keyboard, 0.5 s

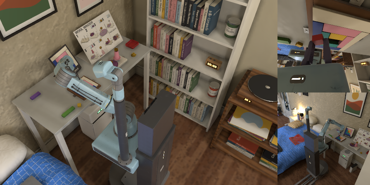R -480 1329 1315, 18 97 -13, 21 10 97, 24. Base. Camera 1393, -1 73 68, 100 1 0

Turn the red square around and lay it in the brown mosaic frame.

> d61 f9 w20 i2 e21 l7 x24
